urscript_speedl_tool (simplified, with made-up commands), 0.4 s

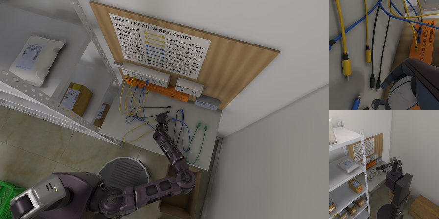R 24 1066 309, 60 71 37, -62 11 78, 12, tips 12 22 105, 12 57 106, 6 36 62, -8 34 55, -18 33 49. Base. Camera 1977, 1 94 33, 100 -1 0

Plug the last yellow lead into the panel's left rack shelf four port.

speedl(in_tool([0.091, 0.105, -0.039, 0.22, 0.01, 0.53]), a=5)
rq_move(217)
set_thumb([0.000, 0.000, 0.000])
set_index([0.000, 0.000, 0.000])
set_middle([0.000, 0.000, 0.000])
set_ring([0.000, 0.000, 0.000])
set_little([0.000, 0.000, 0.000])
set_base([0.000, 0.000, 0.000])
